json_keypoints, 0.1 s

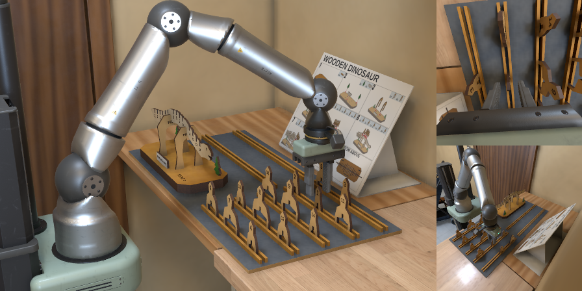R 554 -128 70, 0 0 -100, -100 0 0, 34. Base. Camera -283 -1441 750, 38 86 -34, 91 -42 -3
{"arm": {"points": [553.6, -128.0, 190.3, 580.6, -127.9, 70.3, 526.8, -127.7, 70.3]}, "base": [0.0, 0.0, 0.000]}

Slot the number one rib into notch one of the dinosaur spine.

{"arm": {"points": [553.7, -128.0, 186.4, 580.7, -128.0, 66.4, 526.9, -127.9, 66.4]}, "base": [0.1, -0.1, 0.000]}
